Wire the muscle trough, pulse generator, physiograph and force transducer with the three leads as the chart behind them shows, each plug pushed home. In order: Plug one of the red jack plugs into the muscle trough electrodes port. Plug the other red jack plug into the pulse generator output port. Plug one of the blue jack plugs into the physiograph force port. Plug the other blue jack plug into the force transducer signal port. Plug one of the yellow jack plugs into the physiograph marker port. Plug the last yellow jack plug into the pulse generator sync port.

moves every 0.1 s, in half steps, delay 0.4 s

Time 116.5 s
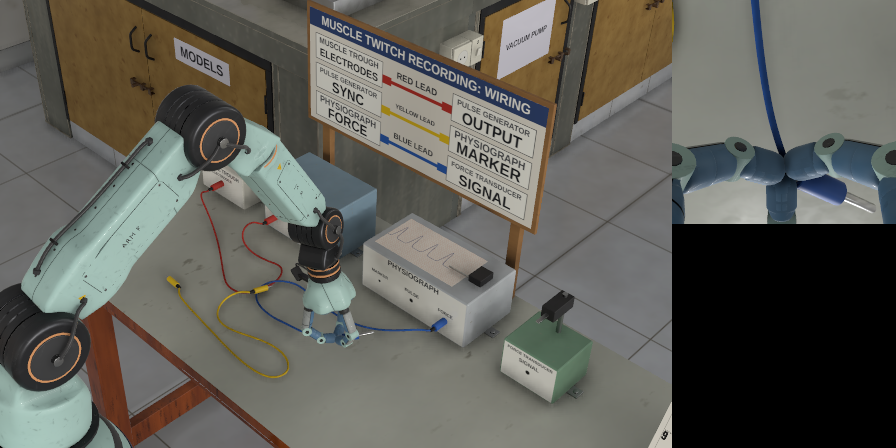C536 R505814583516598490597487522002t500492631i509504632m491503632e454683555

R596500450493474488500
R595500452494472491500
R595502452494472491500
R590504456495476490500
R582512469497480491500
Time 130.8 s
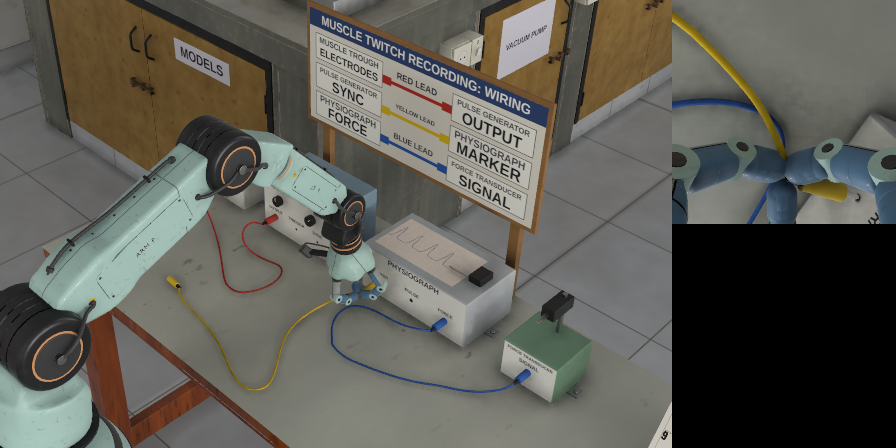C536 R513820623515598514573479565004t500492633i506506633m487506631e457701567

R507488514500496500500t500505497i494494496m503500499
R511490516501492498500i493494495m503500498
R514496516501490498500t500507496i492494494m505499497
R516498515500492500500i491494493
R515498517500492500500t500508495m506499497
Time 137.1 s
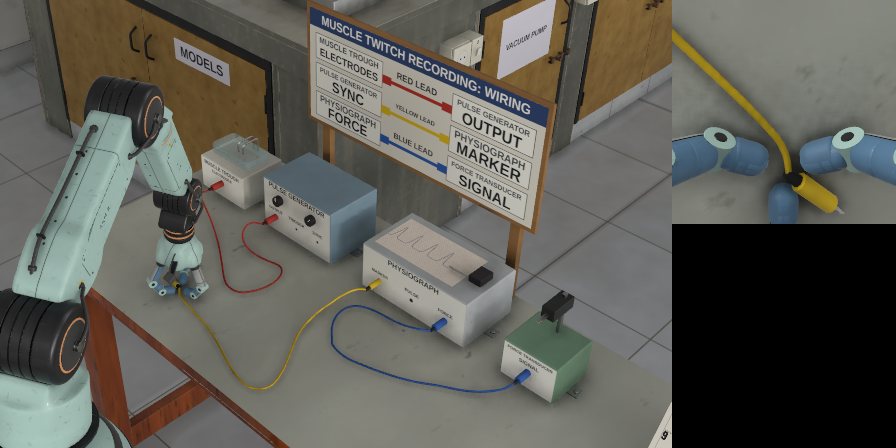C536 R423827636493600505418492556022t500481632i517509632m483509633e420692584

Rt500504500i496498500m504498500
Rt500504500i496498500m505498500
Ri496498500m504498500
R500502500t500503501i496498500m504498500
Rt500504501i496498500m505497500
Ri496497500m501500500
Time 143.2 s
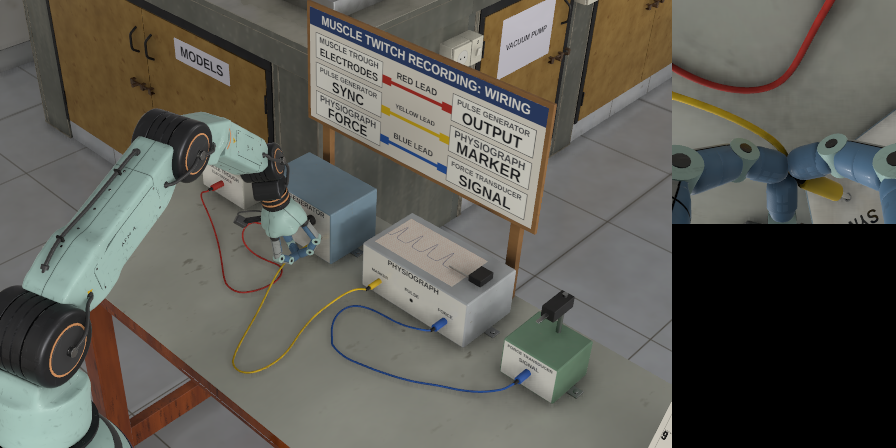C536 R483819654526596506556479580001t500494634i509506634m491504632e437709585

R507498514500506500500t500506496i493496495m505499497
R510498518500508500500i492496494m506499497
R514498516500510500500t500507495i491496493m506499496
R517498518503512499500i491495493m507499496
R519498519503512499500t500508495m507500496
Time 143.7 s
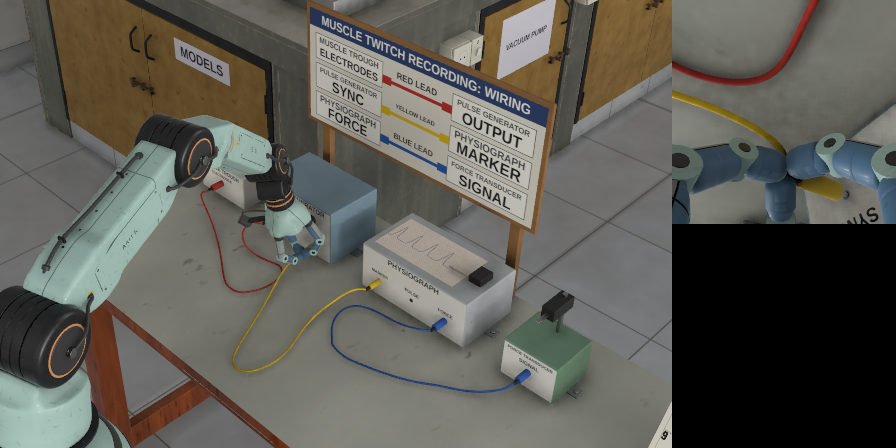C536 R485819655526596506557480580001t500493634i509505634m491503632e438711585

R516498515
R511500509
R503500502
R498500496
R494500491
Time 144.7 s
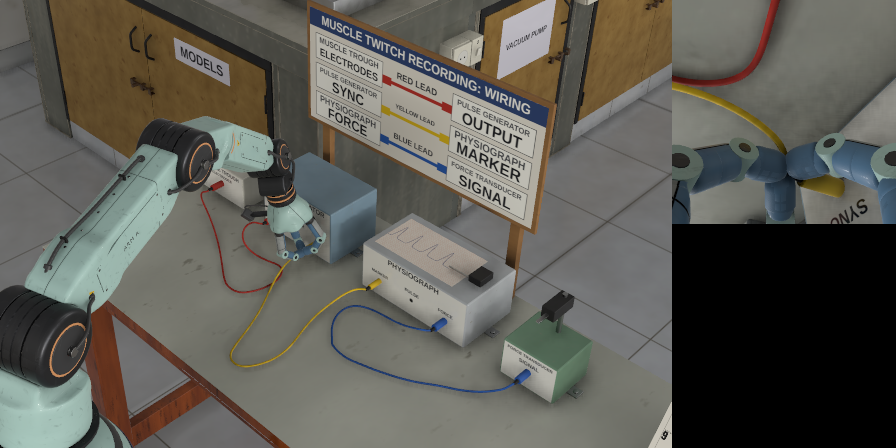C536 R485819656527596504564479574000t500494634i509505634m492503631e438713586

Rt500505496i492494494m505498497
Rt500497497i498498496m500501498
Rt500489499i505502498m494505500
Rt500486501i508503499m492506501
Rt500489501i508503500
R500500500
Ri502501500
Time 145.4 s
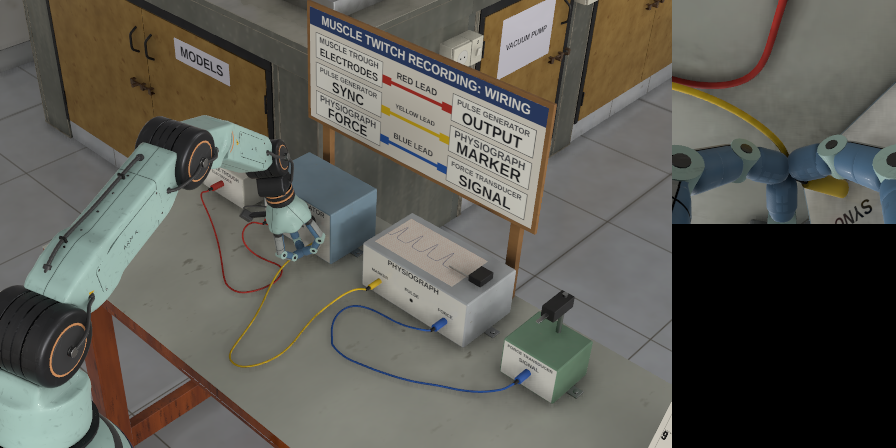C536 R485819656527596504564479574004t500492632i509507633m491504631e437712586

hold
R495490497
R485470490
R473450480
R461440465
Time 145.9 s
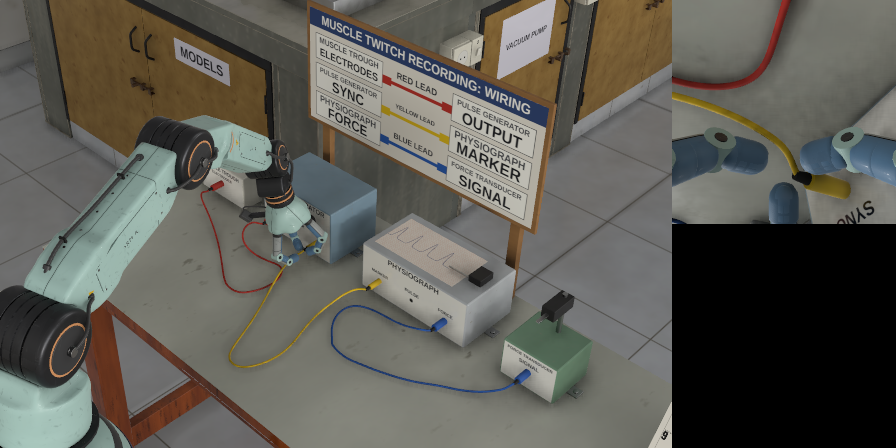C536 R485819656527596504564479574022t500481633i517509633m484509632e437712586

R452436452501500503500
R449434446503500507500
R450432444505502508500
R449430446508502510500
R448432448509500513500
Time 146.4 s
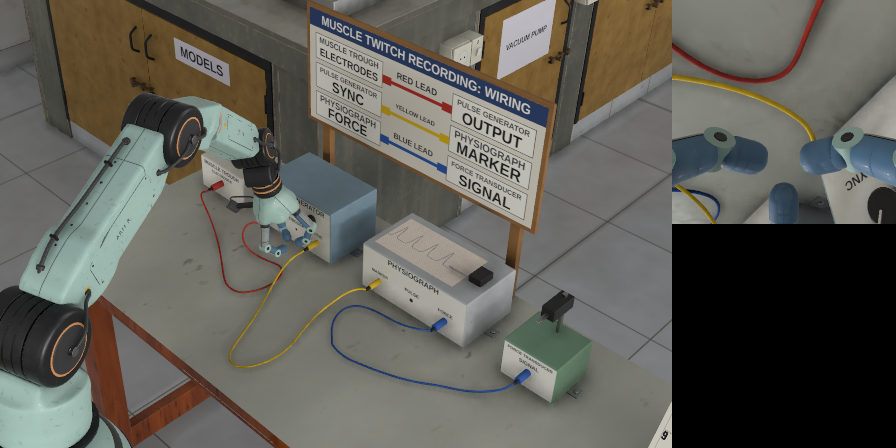C536 R476806649526596505564479574022t500481633i517509632m484509632e433694580

R452434450509500513500
R461444458507500512500
R470460469505500508500
R483478482
R494490494501500503500
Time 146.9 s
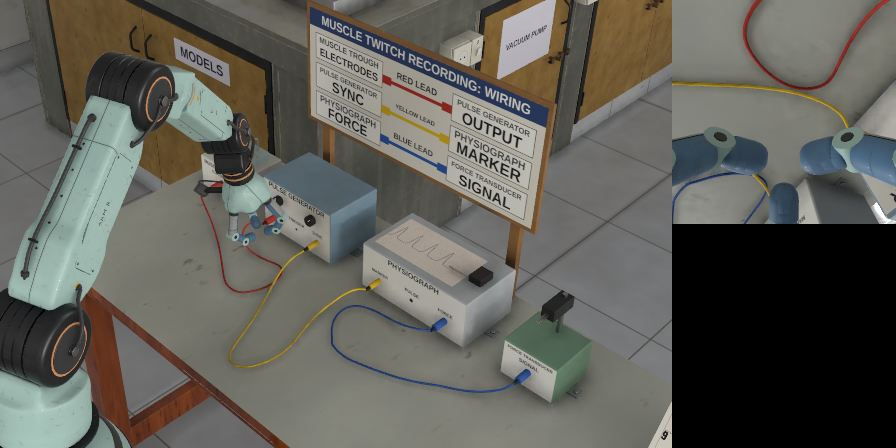C536 R462788634518597513566478572022t500481633i517509632m484509632e426670564

hold
hold
hold
hold
hold
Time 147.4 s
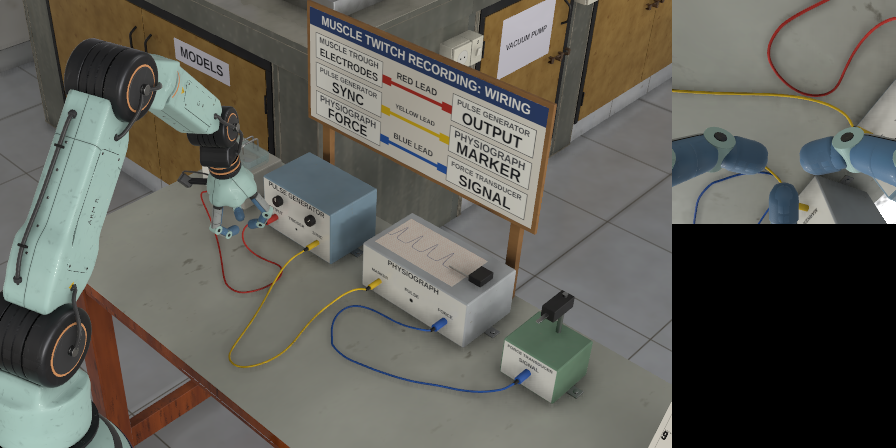C536 R458782630515598515567479571022t500481633i517509632m484509632e424664558

hold
hold
hold
hold
hold
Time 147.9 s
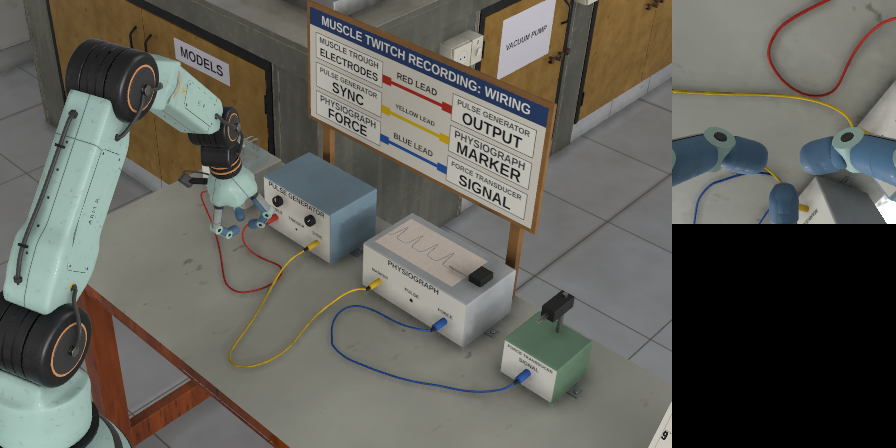C536 R458782630514598515567479571022t500481633i517509632m484509632e424664558

hold
hold
hold
hold
hold
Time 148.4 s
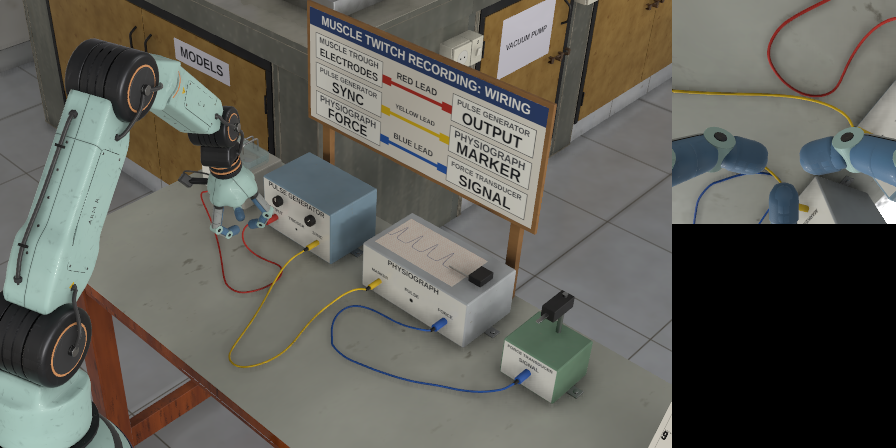C536 R458782630514598515567479571022t500481633i517509632m484509632e424664558

done
